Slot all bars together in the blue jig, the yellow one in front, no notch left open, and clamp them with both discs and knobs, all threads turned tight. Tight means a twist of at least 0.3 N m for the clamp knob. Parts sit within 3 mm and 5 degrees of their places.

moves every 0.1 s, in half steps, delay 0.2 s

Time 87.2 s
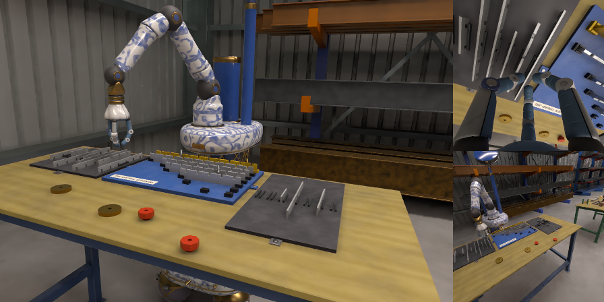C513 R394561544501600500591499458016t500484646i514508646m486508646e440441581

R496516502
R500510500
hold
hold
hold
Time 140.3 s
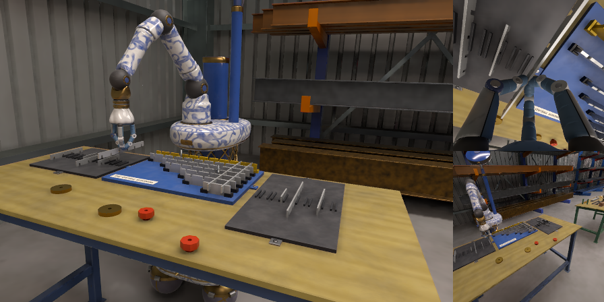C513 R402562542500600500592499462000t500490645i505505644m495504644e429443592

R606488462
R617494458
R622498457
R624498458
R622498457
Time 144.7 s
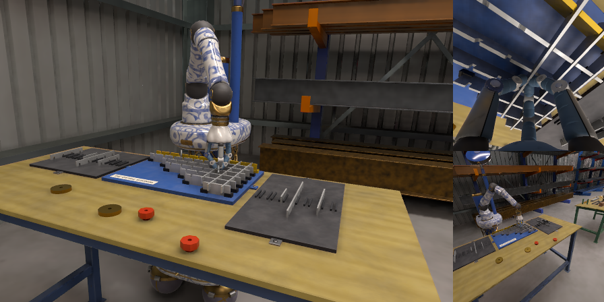C513 R494572510499600500593501463002t500489646i506505644m494505645e473456568

R500494500t500498499i503501500m498501500
R500490500t500498499i502501500m498501500
R500484500
R497476500t500498501i504501501m496502501
R490466503i505502502m495502502
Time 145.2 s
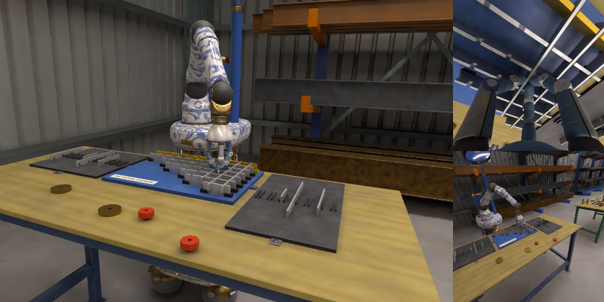C513 R494571510499600500593501463008t500486645i509507644m491507644e473455568

R477460508t500498502i505502502
R452466517i504501502m496501501
R428476523t500499501
R406488529t500499500
R391496536
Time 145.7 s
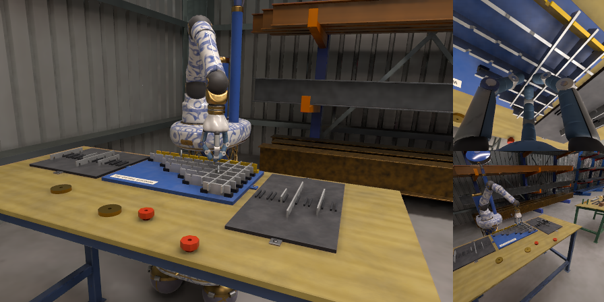C513 R487562513500600500593500463017t500483647i514509646m486509646e467447575

R384498538501502498500
R381500538
R381500538
R381500538
R381500538
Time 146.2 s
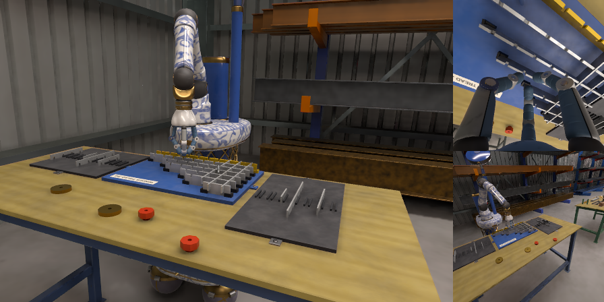C513 R459561521501600500593499462019t500482646i515508647m485509646e455443581

R381500538e457496520
R381500538
R383502540
R381502538
R381500538
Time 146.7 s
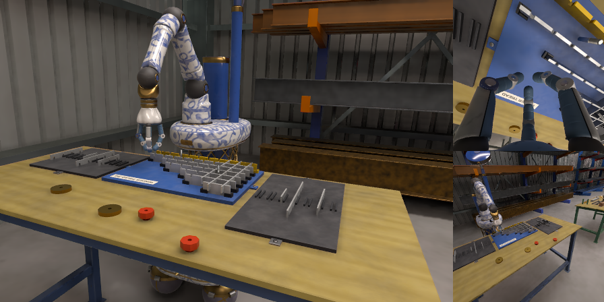C513 R427561531501600500593499462019t500482646i515508647m485509646e441441587

R381500538
R381500538
R384502538500502500500
R388504536
R399510532
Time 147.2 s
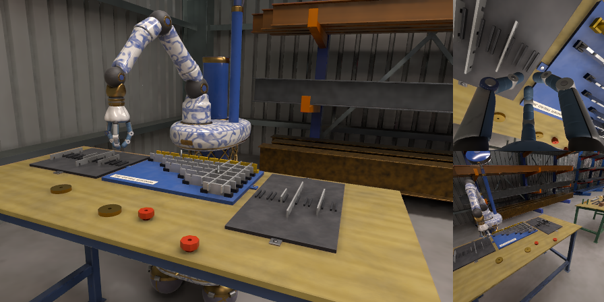C513 R391561542501600500593499462019t500482646i515508647m485509646e423445593

R418518526
R444526518
R467532510
R486526505
R496516502
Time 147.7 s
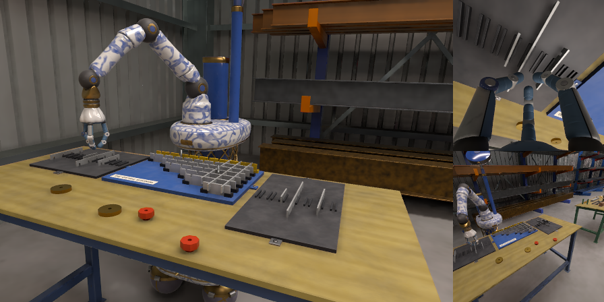C513 R369566549501600500592499462019t500482646i515508647m485509646e412453594

R500510500
hold
hold
hold
hold
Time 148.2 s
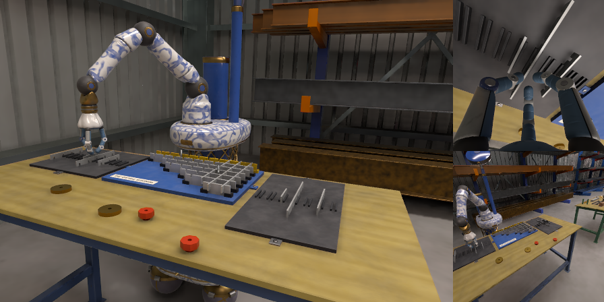C513 R368570549501600500592499462019t500482646i515508647m485509646e411454594

R500500500
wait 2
R499506502
R499514502
R499518502497500500500
R502518501
R502518501500500500500
R500516500
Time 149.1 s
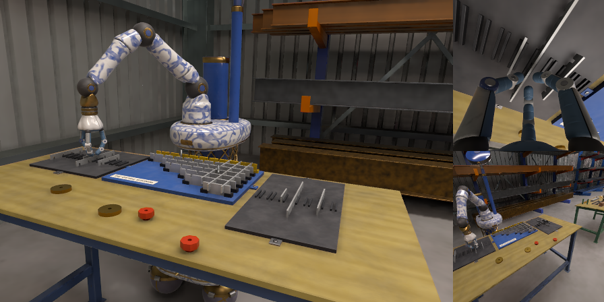C513 R367572549501600499592499462019t500482646i515508647m485509646e410455593

R498510499
R500506500
hold
hold
hold
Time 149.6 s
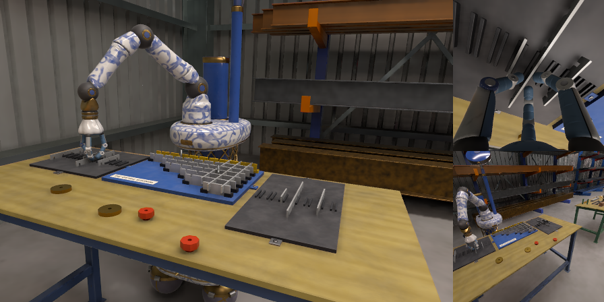C513 R368576549501600499592499462019t500482646i515508647m485509646e409457592

R500500500t500505500i496498500m503498500
hold
Rt500505500i495497500
R500500500t500505500i495497500m504498500
hold
Rt500499500i499500500m504498501
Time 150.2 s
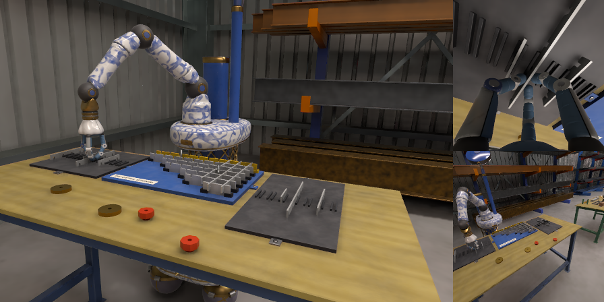C513 R368576549501600499592499462011t500487647i511506647m487507646e409457592

Rt500506497i492495496m506496497
Rt500516491i480488486m517489488
R500498500t500524486i473484478m525485479
R500494500t500520488i480486483m519488484
R500484500t500519489i482487486m518489486
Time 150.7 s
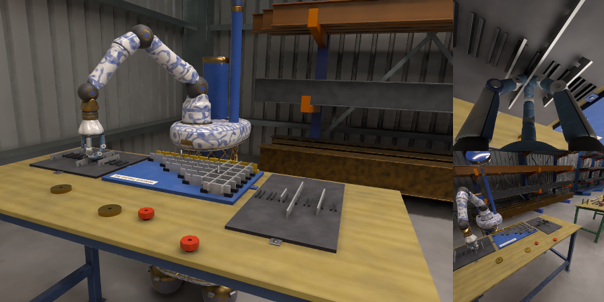C513 R368576549501600499592499462001t500489646i505504645m493505645e409457592

R500474500t500518490i483488487m517489488
R503456500t500517490i484488487m516490488
R506440499i484488488
R521438496t500516491i485488488m515490489
R540446487i483489487
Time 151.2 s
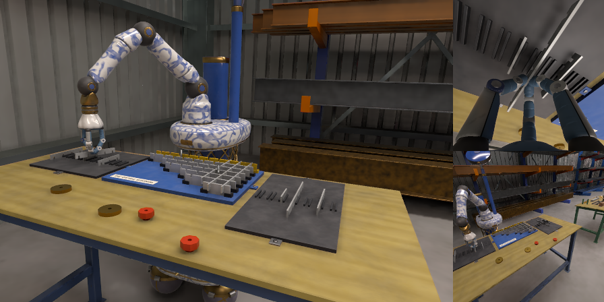C513 R368567549501600499592499462000t500490646i505505645m494505644e412452595

R568460479503500500500i484489488m514491490
R592474471t500515492e557468488
R610488467
R618496463502500497500
R620498463i485489489m513491491
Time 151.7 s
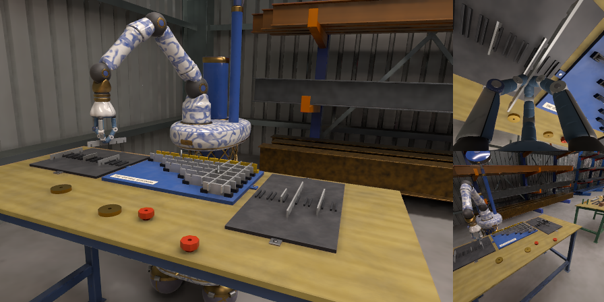C513 R385558544500600500592500462000t500490646i505505645m494505644e422445595

R620498463
R622498464501500498500t500514492i485490489
R622498464i486490489m512492491
R620498463504500498500i486490490
R619498462m512492492
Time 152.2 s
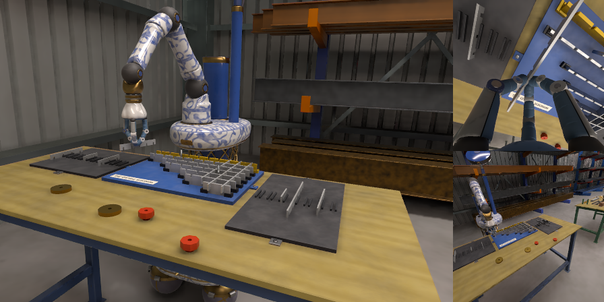C513 R422558534501600501592500462001t500490646i505505645m494505644e439439590

R620498463
R619496464i486490489m513492491
R618498466501500498500
R614502465
R598510469
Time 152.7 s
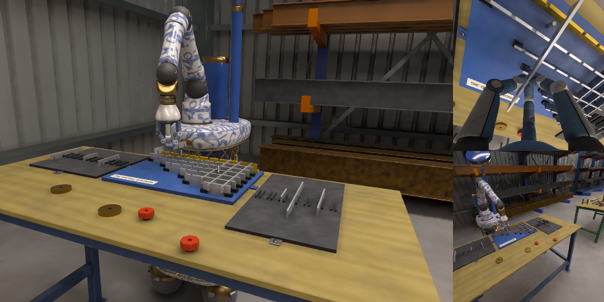C513 R451557525501600503592500461001t500490646i505505645m494505644e450440585

R579518474501498498500
R552528484
R526534492500500497500
R508528499
R502516501
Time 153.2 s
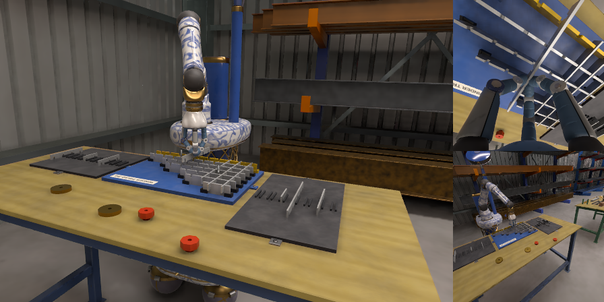C513 R473562519502600505593500462001t500490646i505505645m494505644e459445577

R500508500
hold
hold
R499500502
hold
hold
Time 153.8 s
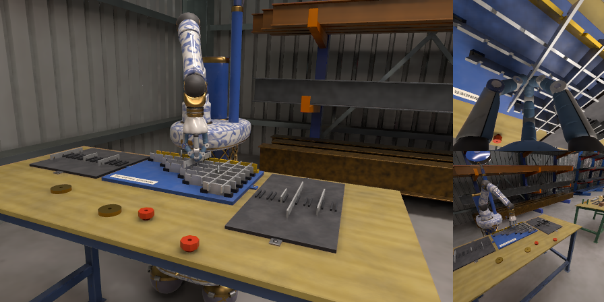C513 R474566519503600505592499462001t500490646i505505645m494505644e459448574

R500498500
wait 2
R500500500505500504500
R501500498510498507500
R502502497510498507500
R500506500508498503500
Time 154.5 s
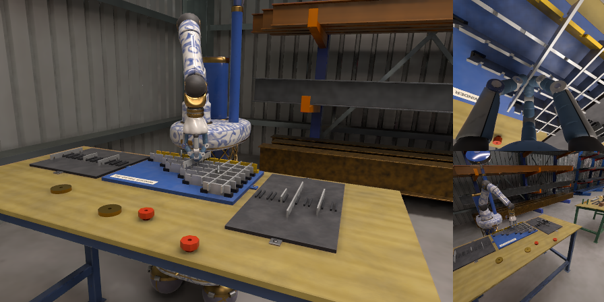C513 R474566519500600508593503462001t500490646i505505645m494505644e461449573

R500510500
R500512500500500500500
R500512500
R500512500
R500510500e508506496
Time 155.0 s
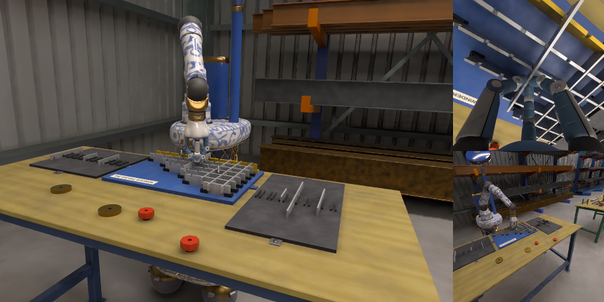C513 R474569519499599511593505463001t500490646i505505645m494505644e461451571

R500508500
R500506500
R499506502
hold
Rt500515492i485489489m513491491
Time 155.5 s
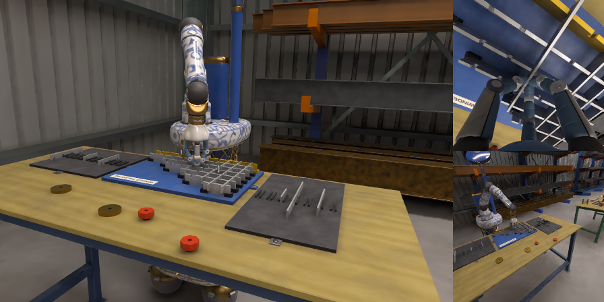C513 R474572518499599511593505463001t500490646i505505645m494505644e462453570

hold
hold
R501500498t500513493i487490490m512492492
Rt500505497i495495496m504496497
Rt500497499i506501500m495502501
Rt500494500i509503501m492503502
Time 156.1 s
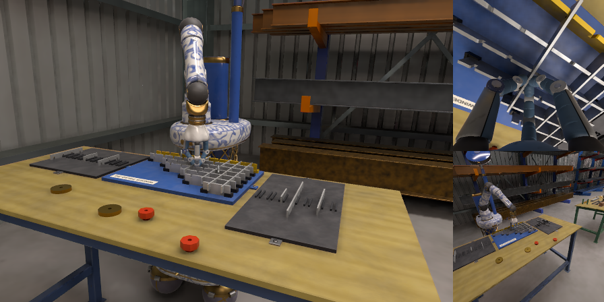C513 R474572519499599511593505463001t500490646i505505645m494505644e462453569

R501498498t500494500
Ri507503502m491504503
R500496500t500499500i506503502m491504503
R500492500i506503502m490504504
R500484500t500501500i506503502m490504504
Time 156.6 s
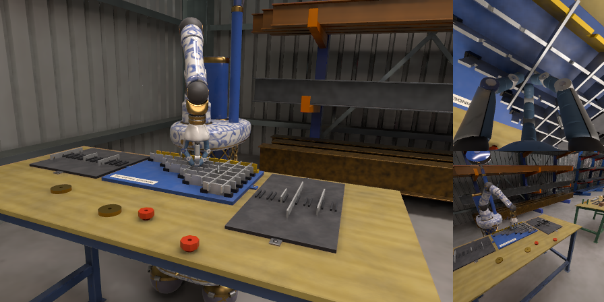C513 R474571518499599511593505463011t500483646i511507645m491506644e462453570

R499474502i506502502
R489466504i501500500
R477460510i498499500m502499500
R451464518m504498498
R427476528497500500500m505498498
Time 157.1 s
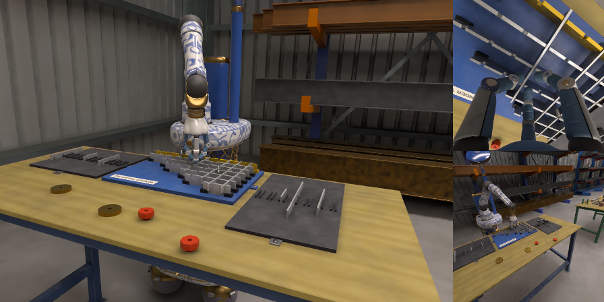C513 R473565519499599511593505463022t500484646i517509647m481511648e462450572

R402488537
R389496542498500499500
R382500544498500499500
R381500546497500500500
R381500546
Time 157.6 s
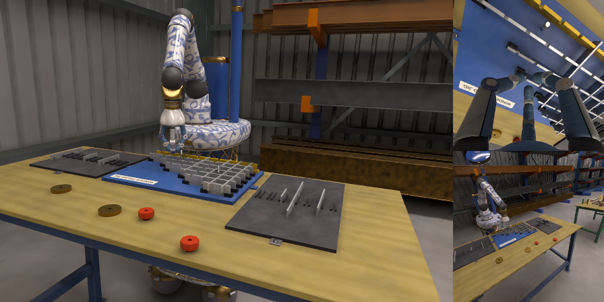C513 R445560529499600508593504463017t500483646i515508647m485509646e449442583

R381502546499502502500
R380502547497502500500
R380500547
R381500546497500500500
R382502544
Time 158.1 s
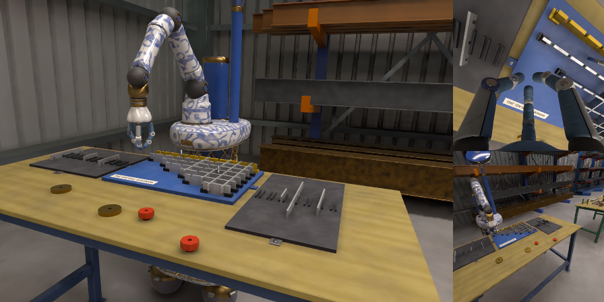C513 R412561541500600505593502462017t500483646i515508647m485509646e435441591

R379500544497500500500
R379500544
R381502546497500500500
R381502546
R381500546496500502500e448528516
